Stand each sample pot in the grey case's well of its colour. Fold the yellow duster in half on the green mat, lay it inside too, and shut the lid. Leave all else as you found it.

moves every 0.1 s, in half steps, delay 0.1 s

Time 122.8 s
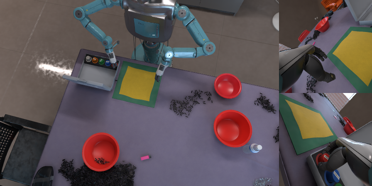C572 R424939456500600500522500402033t515523624i522569626m505572625e369857523 L516905414500600500542500591062t515492624i521415625m504415625e599863446

Ri499508500m500505500
Rt500497500m500502500
R500496500 L499502499
R500478500i500499500 L492510497500498500500
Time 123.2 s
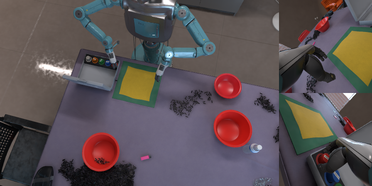C572 R424938456500600500522500402044t515518624i521577626m505577625e369857523 L516905414500600500542500591062t515492624i521415625m504415625e599863446

R503458497 L482518495500496500500
R513440482500506500500 L472528493500492500500
R525436466500512500500 L464538490500490500500
R542456442500522500500 L457546486500490500500
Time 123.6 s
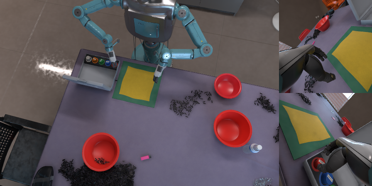C572 R426927453500600500517500401044t515517624i521576626m505577625e368854520 L510910412500600500537500593062t515492624i521415625m504415625e593869444

R554484426500528500500 L452550484497490500500
R561498416500532500500 L454554486497488500500
R564502416500534500500 L458558487499488501500
R563504417497534500500 L465562489499492501500
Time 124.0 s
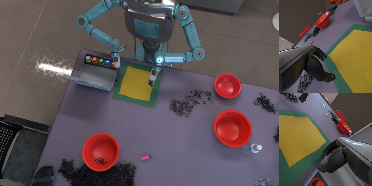C572 R438925436500600500494500400044t515517624i521576626m505577625e379862500 L501922409500600500530500596062t515492624i521415625m504415625e581877443

R560512420497530500500 L473562492499494501500e469524504
R549534435499524501500e573530435 L483558497
R536554453500518500500 L492548497500498500500
R519556474499510499500 L496536498
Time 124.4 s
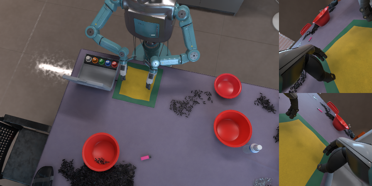C572 R449932422500600500476500403044t515517624i521576626m505577625e394869485 L497934408500600500527500596062t515492624i521415625m504415625e576881445

R507544490497504500500 L499524499
R500526500 L499514501
R500510500
R499502499500500500500
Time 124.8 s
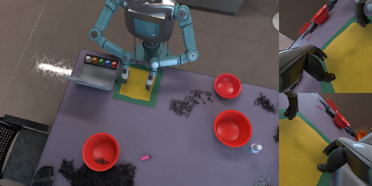C572 R450938420500600499474499403044t515517624i521576626m505577625e397872485 L496938408500600499527500596062t515492624i521415625m504415625e575883446

hold
hold
Rt500497500i500503500m500502500 Lt500502500i500498500m500498500
R499506501t500492500i500509500m500508500 L500506500499498501500t500504500i500496500m500496500
R499510501t500487500i500513500m500512500 L501510499
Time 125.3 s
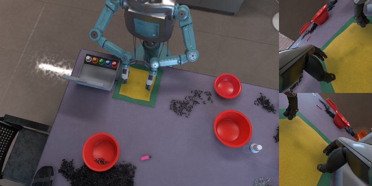C572 R450938420500600499474499403050t515515624i521579626m504579625e397872485 L496938408500600499526501597065t515493624i521413625m504413625e575883446

R500514500 L500514500
R500514500 L500514500
R500514500 L500514500
R500512500 L500512500
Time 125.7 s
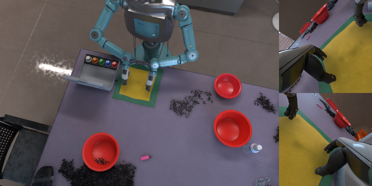C572 R450941420500600499474499403070t515504624i521589626m504589625e398873485 L496941408499600499526501597070t515495624i521411625m504411625e575884447

R500512500 L500512500
R500514500 L500514500
R500514500 L500516500
R500516500 L500516500
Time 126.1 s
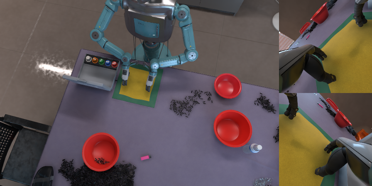C572 R450944420500600499474499403070t515504624i521589626m504589625e398874486 L496944408499600499526501597070t515495624i521411625m504411625e574885447

R500512500 L500512500
R500508500 L501508499
R500506500
Rt501501500m500501500
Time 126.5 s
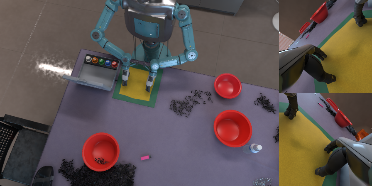C572 R450945420500600499474499403070t514504624i521589626m504589625e399875486 L496945408499600499526501597070t515496624i521411625m504411625e574885448

Lm501499500
Rm500501501 L501506501
Rm500501501
Rt501501501
Rm500502501 Lt501500501m500499501
hold
Rt501503500i500499500m500498500 Lt501496500i500504500m500502500
Rt501508500i500493500m500492500 Lt500491500i500509500m500508500
Rt501510500i500489500m500488500 Lt500490500i500513500m500512500
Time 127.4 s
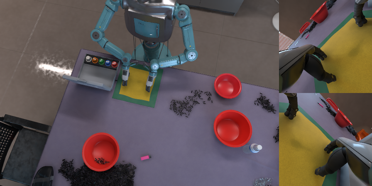C572 R450945420500600499474499403070t514504625i521589626m504588625e399875486 L496945408499600499526501597068t515495625i521413625m504411625e574885448

Rt501511500i500489500m500488500 Lt500498500i500513500m500512500
Rt501511500i500489500m500502500 L501506499t501502500i500512500m500512500
R499506501t501499500i500488500 Li500512500m500513500
Ri500487500 Li500511500m500513500
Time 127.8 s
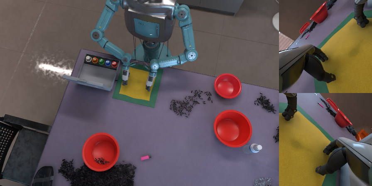C572 R450945420500600499474499403055t514509625i521576626m504583625e399875486 L496945407499600499526502597054t515494625i521429625m504422626e574885448

Ri500486500 Li500512500m500500499
Rt500507499i500494498m500496499 Lt500491500i499503499m500503498
R500506506t501523497i499486495m500490498 Lt501476498i499509496m500508497
Rt502536493i499480492m500485498 Lt502464494i499515493m500513497
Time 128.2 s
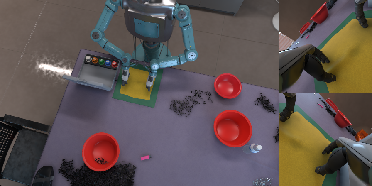C572 R450945420500600499474499403051t515511624i521568626m504585625e399875486 L496945408499600499526501597045t515493625i521440625m504427625e574885448

Rt500499501i500502501m500498501 Lt503462492i499518493m500513497
Rt499486502m500497501 L499502499500500500500t500504501i501492504m500498502
Rm500495502 Lm500499503
Rm500489501 Lm500500503
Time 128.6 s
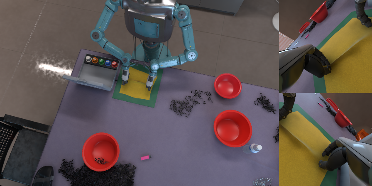C572 R450945420500600499474499403034t516522624i521565625m504576625e399875486 L496945408499600499526501597014t516470623i520447623m504436624e574886448

Rm500488500
R501504504t500506499i500497499m500495499 L501502501t500505500m500505500
Rt501523497i500489497m500496498 Lm500506500
Rt503535492i499481494m501495497 Lt501482497i499508497m500504498
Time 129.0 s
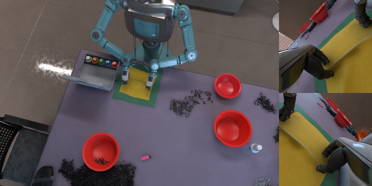C572 R450945420500600499474499403036t515516624i521565625m504567625e399875486 L496945408499600499526501597030t515483625i521438626m504438626e574885448

Rt504538488i499480492m501492496 Lt502469493i499516494m500506496
R499502499t503526490i499484494m500491497 L500506500t504460486i499522490m500509494
R500504500i500487495m500492498 Lt503472489i499516493
R500506500t502519492i500485495 L500504500m500506498
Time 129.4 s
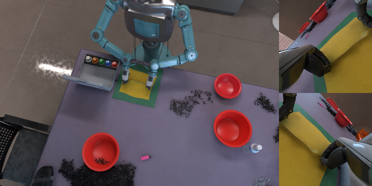C572 R450945421500600499474499403001t516540620i520553622m504559621e399875486 L496946408499600499526501597000t516460620i525450622m504446621e574886448

R500508500t502520491i499484494m500496500 Lt503480492i494512495m501505500
Rt502521491i497482493m500496500 L501504499t504480491i497516493m501506499
Rt503522490i498481492m500495500 Lt505479491i498517493
Lt505481492i499517493m500507498
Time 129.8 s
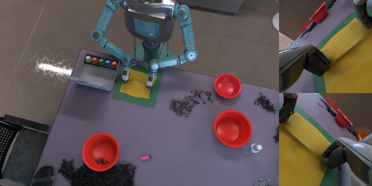C572 R450945420500600499474499403000t516541621i521553624m504554622e399875486 L495945408499600499526501597000t512459621i519448623m505447623e574886448

Rt502520491i497482492 Lt505485494i501515494m500506498
Rt501516494i497485494m500498500 Lt504489496i500511496m500505499
Rt501514495i498486495m500499500 Lt503491497i497509497m500504499
Rt501510497i499489496m500500501 Lt502495499i495504499m500502500
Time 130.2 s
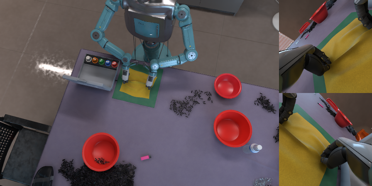C572 R450945420501600499474499403000t515540622i520552625m504552622e399875486 L496945408499600499526501597000t514460621i524451624m504448624e574886448

Rt501507498i500491497m500501501 Lt503498500i498503499
Rt501504499i500493498m500502501 Lt503499500i499503499m500501500
Rt501502500i500494498m500503501 Lt503500501i500502500
Rt501500500i500496499 Lt503501501i500501500m500500501
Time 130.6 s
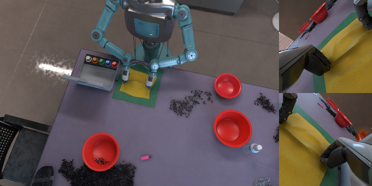C572 R450945420500600499474499403000t515539623i521552625m504554624e399875486 L496945408499600499526501597000t513462622i521450625m504448624e574886448

Rt500500501m500502501 Lt503501501
Rt500499501i500498500 Lt502501501
Rt500499501m500501501 Li499500500
hold
hold
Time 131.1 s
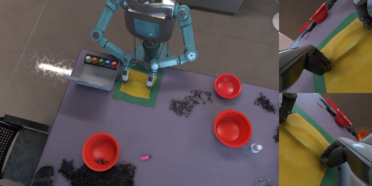C572 R450945420500600498474499403001t515537624i521551625m504556625e399875486 L496945408499600499526501597000t513463624i521450625m504449625e574886448

R498502504 L503498500
R498490504t501503500i500497499m500499500 L503488500t502497499i500503499m500501500
R499476501t501508498i499493498m500497499 L501474499t502492498i500506498m500503499
R500464500t501512496i499491496m500496498 L500464500t502488496i500509497m500504498
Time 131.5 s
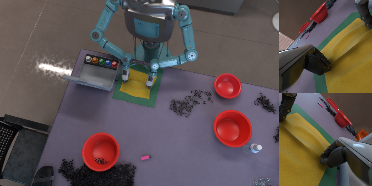C572 R450943420500600499474499403001t515537624i521551626m504555625e398874486 L496942408499600499526501597000t515463624i521450625m504449625e575885447

R499462499t501513496i499490496m500496499 L500462500
R499466499m500497499 L500466500t502488496
R500480500 L500478500t501488496m500502499
Ri498489496 Li498509496
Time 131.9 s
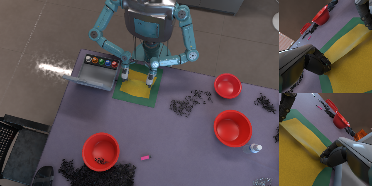C572 R450936420500600499474499403000t515539624i522551626m504551624e396871485 L496936408499600499526501597000t515463624i522450625m504451624e575883446

Rm500499500
hold
Rt502513496i498489496m500498500
hold
R499484499 L500484497
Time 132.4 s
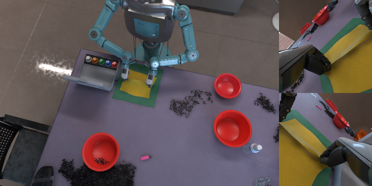C572 R450936420500600499474499403000t515539624i522550626m504551624e396871485 L496936408499600499526501597000t515463624i522450625m504451624e575883446

R497462494i498488495m500498499 L499462493
R495440486 L496442484e498474477
R494428476 L494430476
R489432459 L489432459
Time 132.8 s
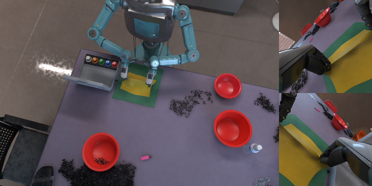C572 R449925417500600499474499403000t515539624i522550626m504550624e395865483 L495924405499600499526501597000t515463624i522450625m504451624e575879442

R485446443 L485444443
R488478451 L486476450
R494512476 L494512473
R501536507 L503538506500502500500
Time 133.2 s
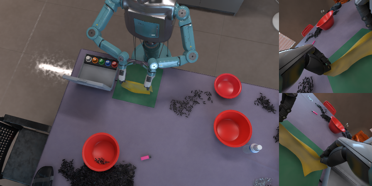C572 R447919408500600500474500403000t515539624i522550626m504550624e396861479 L493919395499600500526501597000t515463624i522450625m504451624e571875438

R509548530 L509548533
R511552544 L514550544
R512548549 L514548550e520520522
R512548551 L514548550
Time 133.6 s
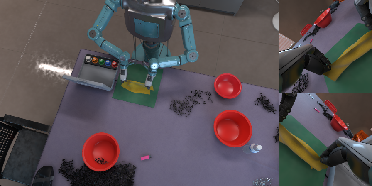C572 R449929416500600499474499403000t515539624i522550626m504550624e396867483 L495929404499600499527501596000t515463624i522450625m504451624e574880443

R512548551 L514548550
R515546552 L515546552
R515544552 L515544552
R514538547e500508506 L514538547
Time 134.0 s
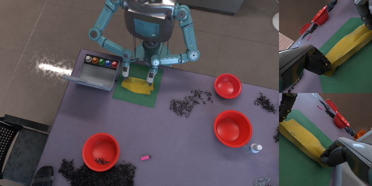C572 R452939427500600499474499403000t515539624i522550626m504550624e396873487 L498939415499600499527501596000t515463624i522450625m504451624e578885449

R511528541e501482486 L511528541
R509518536e502470476 L510520537
R509516533e505470476 L509516533
R505510523e505480482 L506510521
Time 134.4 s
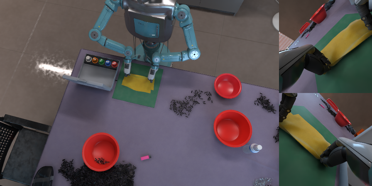C572 R454944435500600499474499403000t515539624i522550626m504550624e396869484 L500944423499600499527501596000t515463624i522450625m504451624e581888453

R503504509e503492492 L504504510
R500502503e501498499
L500500500
hold
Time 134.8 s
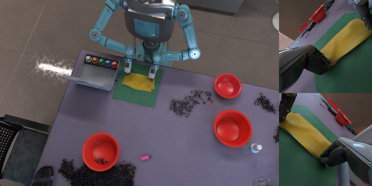C572 R454944437500600499474499403000t515539624i522550626m504550624e396867483 L501944424499600499527501596000t515463624i522450625m504451624e581888453

Rt501508497i498493497m500502500 Lt501493497i499505498m500498500
R500500503t501494500i500511502m500513502 L501500501t500505500i499490501m500486502
Rt501481501i500521501m500523502 L500500503t500517501i500475502m500481502
R500500503t501478501i500524500m500519501 L501500504t500520501i499477500m500478501
R501500501t500483500m500514500 Li500482499m500485500
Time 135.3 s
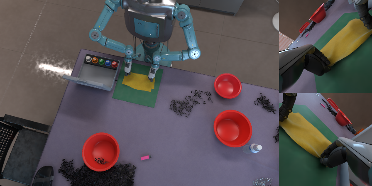C572 R454944437500600499474499403021t515529625i522563627m504567626e396868483 L501944424499600499527501596021t515471624i521435627m504436626e581888454

R503500503i499509499e503496494 L500500503m500490500
R503500509e503492492 L503500509
R504496516i500501499e500490492 L504498516i500499500
R506488521e499492496 L506490521
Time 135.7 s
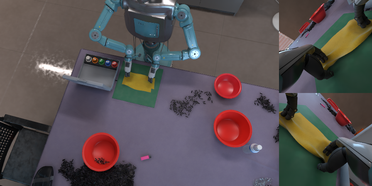C572 R455944439500600499474499403044t515518624i521576626m504576625e396866481 L501944426499600499527501596044t515482624i521423625m504424625e582888454

R508480523e496492498 L506480524
R505464514 L505464514
R500450500 L501450499e501484483
R496454484 L495452483
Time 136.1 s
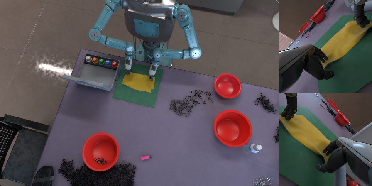C572 R456938442500600499474499403044t515517624i521576625m504576625e395863481 L502938430499600499527501596045t515483624i521423625m504423626e583887453

R492470474 L492470474
R494484479 L492484480
R498492489 L498492489
R500498497
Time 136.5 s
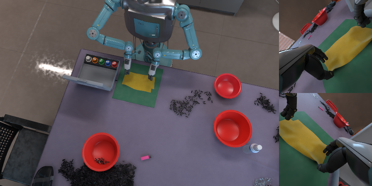C572 R455933438500600499474499403044t515517624i521576625m504576625e394859480 L501932426499600500527501596045t515483624i521423625m504423626e582885451

hold
hold
L499506493507500499500
L499512484514500495500
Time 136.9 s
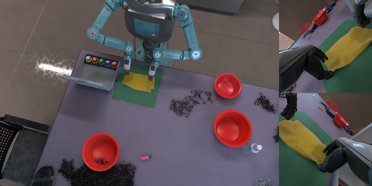C572 R455932438500600499474499403044t515517624i521576625m504576625e394859480 L501933425500600501527499596045t515483624i521423625m504423626e582885450

L499516476523500492500
L500518473526500492500
L498522477524500494500
L498526483517500495500
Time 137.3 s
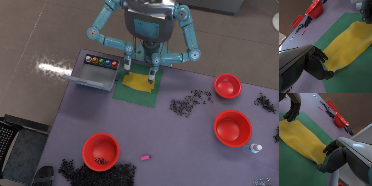C572 R455933438500600499474499403044t515517624i521576625m504576625e394859480 L501937421505598518526481595045t515483624i521423625m504423626e578883447

L499528490510500496500
L502528496504500499500
L501520499
hold
